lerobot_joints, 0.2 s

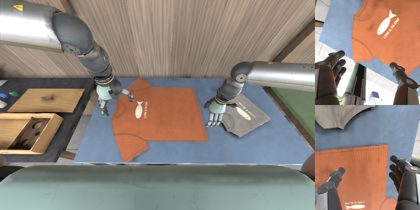R joints 109 58 -123 120 -71 1 -30, 437 -308 984, -1 0 -100, -100 2 1, 111, tips 0 -66 145, 23 62 147, 0 62 147, -23 62 147. L joints 136 39 -124 131 -66 25 -64, 408 182 1136, 0 0 -100, 48 -88 0, 109, tips 0 65 145, 23 -62 147, 0 -62 147, -23 -62 147. Torso joints 826. Base. Head 0 55. Camera 127 -1 1541, 57 0 -82, 0 -100 0
{"right_j1.pos": 108.9, "right_j2.pos": 58.0, "right_j3.pos": -123.2, "right_j4.pos": 119.6, "right_j5.pos": -70.5, "right_j6.pos": 0.7, "right_j7.pos": -30.1, "right_grip.pos": 88, "right_thumb_x.pos": 0.0, "right_thumb_y.pos": -66.0, "right_thumb_z.pos": 145.5, "right_index_x.pos": 23.0, "right_index_y.pos": 62.3, "right_index_z.pos": 146.8, "right_middle_x.pos": 0.0, "right_middle_y.pos": 62.3, "right_middle_z.pos": 146.8, "right_ring_x.pos": -23.0, "right_ring_y.pos": 62.3, "right_ring_z.pos": 146.8, "left_j1.pos": 135.8, "left_j2.pos": 38.6, "left_j3.pos": -123.6, "left_j4.pos": 131.0, "left_j5.pos": -65.5, "left_j6.pos": 24.5, "left_j7.pos": -64.0, "left_grip.pos": 87, "left_thumb_x.pos": 0.0, "left_thumb_y.pos": 65.0, "left_thumb_z.pos": 145.4, "left_index_x.pos": 23.0, "left_index_y.pos": -61.8, "left_index_z.pos": 146.8, "left_middle_x.pos": 0.0, "left_middle_y.pos": -61.8, "left_middle_z.pos": 146.8, "left_ring_x.pos": -23.0, "left_ring_y.pos": -61.8, "left_ring_z.pos": 146.8, "t1.pos": 826.1, "forward.pos": 0.0, "left.pos": 0.0, "turn_left.pos": 0.0, "pan.pos": 0.1, "tilt.pos": 55.1}

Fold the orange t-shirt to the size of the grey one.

{"right_j1.pos": 107.2, "right_j2.pos": 57.4, "right_j3.pos": -124.3, "right_j4.pos": 119.2, "right_j5.pos": -68.7, "right_j6.pos": -1.7, "right_j7.pos": -30.2, "right_grip.pos": 82, "right_thumb_x.pos": 0.0, "right_thumb_y.pos": -63.8, "right_thumb_z.pos": 145.2, "right_index_x.pos": 23.0, "right_index_y.pos": 57.3, "right_index_z.pos": 146.8, "right_middle_x.pos": 0.0, "right_middle_y.pos": 57.3, "right_middle_z.pos": 146.8, "right_ring_x.pos": -23.0, "right_ring_y.pos": 57.3, "right_ring_z.pos": 146.8, "left_j1.pos": 131.4, "left_j2.pos": 40.7, "left_j3.pos": -126.3, "left_j4.pos": 131.1, "left_j5.pos": -64.9, "left_j6.pos": 17.9, "left_j7.pos": -58.1, "left_grip.pos": 82, "left_thumb_x.pos": 0.0, "left_thumb_y.pos": 62.0, "left_thumb_z.pos": 145.4, "left_index_x.pos": 23.0, "left_index_y.pos": -57.8, "left_index_z.pos": 146.9, "left_middle_x.pos": 0.0, "left_middle_y.pos": -57.8, "left_middle_z.pos": 146.9, "left_ring_x.pos": -23.0, "left_ring_y.pos": -57.8, "left_ring_z.pos": 146.9, "t1.pos": 826.1, "forward.pos": 0.1, "left.pos": 0.1, "turn_left.pos": 0.0, "pan.pos": -0.1, "tilt.pos": 55.1}
